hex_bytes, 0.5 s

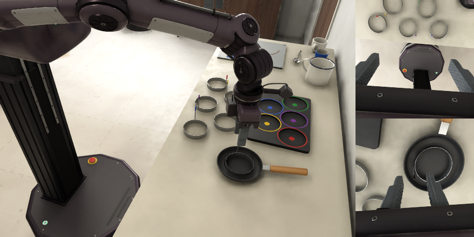R 167 542 574, 0 100 -1, 1 -1 -100, 36. L 96 290 780, 0 100 0, -33 0 -94, 110. Camera 624, 0 64 76, 100 0 0

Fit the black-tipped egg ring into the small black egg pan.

800801501800800800ACE800800800800800800000
